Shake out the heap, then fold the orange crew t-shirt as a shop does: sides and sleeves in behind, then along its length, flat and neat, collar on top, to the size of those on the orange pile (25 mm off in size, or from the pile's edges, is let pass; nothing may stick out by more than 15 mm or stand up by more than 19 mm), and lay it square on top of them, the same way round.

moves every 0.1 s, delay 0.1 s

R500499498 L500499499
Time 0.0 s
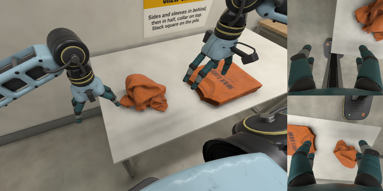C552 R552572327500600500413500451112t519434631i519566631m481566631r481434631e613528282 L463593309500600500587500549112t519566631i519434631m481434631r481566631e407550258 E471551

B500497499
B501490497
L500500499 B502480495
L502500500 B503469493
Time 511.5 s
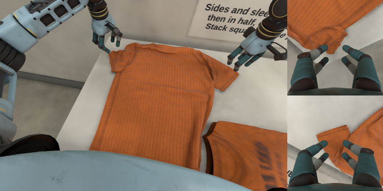C561 R596595340505600507409508459036t519474631i519526631m481526631r481474631e617550264 L466595365502600509428508431034t518525631i519475631m481475631r481526631e412554306 E512560

R499466498e499471502 L499466499e503470502
R499469499e499471502 L500468499e503470502
R499472499e499473502 L500472499e502472501
R500473499e499473502 L500473499e502473501
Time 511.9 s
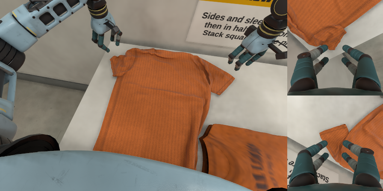C561 R596593340506600507409508459036t519474631i519526631m481526631r481474631e617550264 L465594366502600509428508431034t518525631i519475631m481475631r481526631e412554306 E512560

R500474499e499474501 L500474499e502474501
R500479499e499476501 L500479498e502475501
Re499484501
L499495499
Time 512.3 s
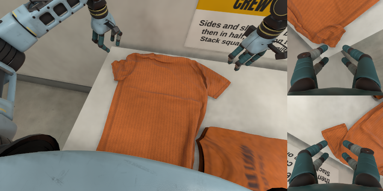C561 R596594340505600507409508459036t519474631i519526631m481526631r481474631e617550264 L466594366502600509428508431034t518525631i519475631m481475631r481526631e412554306 E512560

R500498499
hold
L500498499
hold
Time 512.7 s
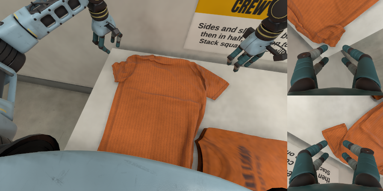C561 R596595340506600507409508459036t519474631i519526631m481526631r481474631e617550264 L465596366502600509428508431034t518525631i519475631m481475631r481526631e412554306 E512560

hold
B497500500
B488501500
B475502500
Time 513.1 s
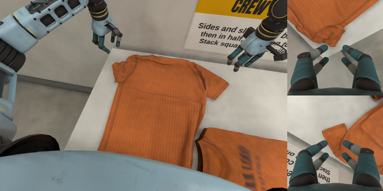C561 R596595340505600507409508459036t519474631i519526631m481526631r481474631e617550263 L465595365502600509428508431034t518525631i519475631m481475631r481526631e412554306 E512560

L498497495500500500500 B462503500
B452503500
B443503501
B437504501
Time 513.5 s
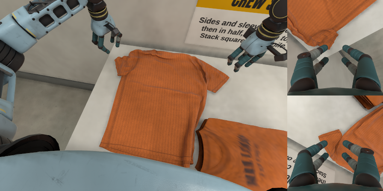C561 R596595339506600507409508459036t519474631i519526631m481526631r481474631e617550262 L465595364502600509428507431034t518525631i519475631m481475631r481526631e411554305 E512560

B435505500
B436505500
B439504501
B444503501
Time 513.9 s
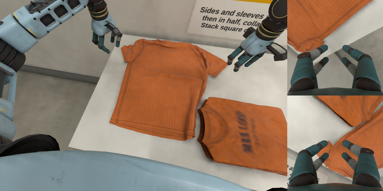C561 R596595340505600507409508459036t519474631i519526631m481526631r481474631e617550264 L465595365502600509428507431034t518525631i519475631m481475631r481526631e412554306 E512560

B453503500
B465502500
B478502500
B490501500
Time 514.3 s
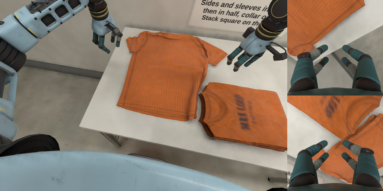C561 R596595341506600507409508459036t519474631i519526631m481526631r481474631e617550266 L466595366502600509428508431034t518525631i519475631m481475631r481526631e413554308 E512560

hold
hold
hold
hold
